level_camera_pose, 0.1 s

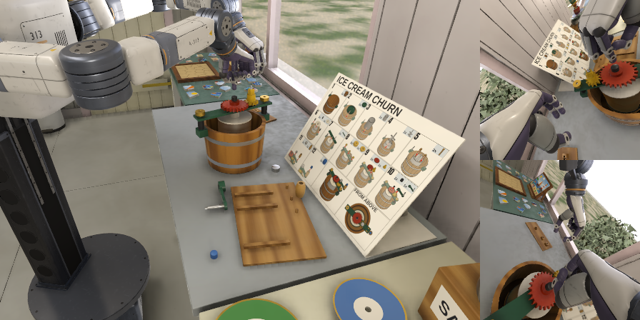R -17 320 911, 4 100 6, 47 -8 88, 0, tips 29 51 84, 17 50 125, 6 44 80, -10 41 74, -24 40 69. L 31 329 1084, 0 100 0, -84 0 54, 34, tips 15 -22 124, 24 -71 125, 6 -71 126, -10 -40 66, -22 -39 59. Base. Camera 1341, 0 53 85, 100 0 0
R496580478504600506547492588000t500500500i500500500m500500500r500500500l500500500 L508582521500600500416500554034t500500500i500500500m500500500r500500500l500500500 B500500500

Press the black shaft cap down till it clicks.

Rt493493497i501497499m500500495r500499494l501499491 Ll500500499
